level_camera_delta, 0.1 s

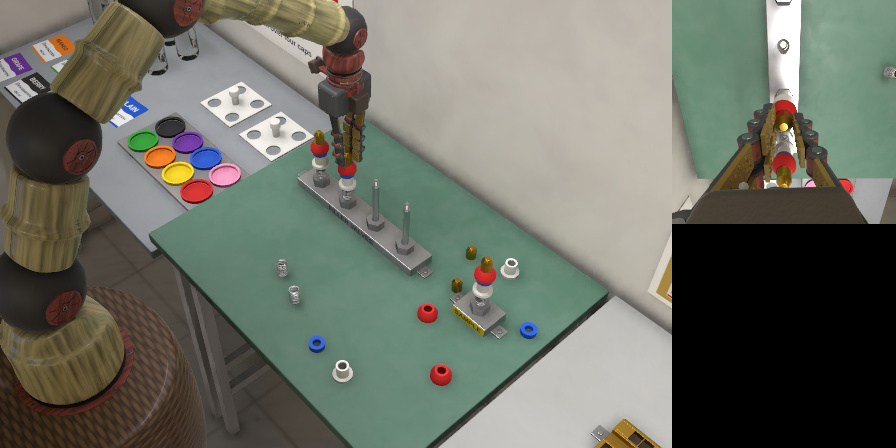R -7 1042 1178, 0 100 0, -73 0 -68, 19. Base. Camera 1203, -2 73 69, 100 3 0

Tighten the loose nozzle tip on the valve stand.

R500496500501558500481
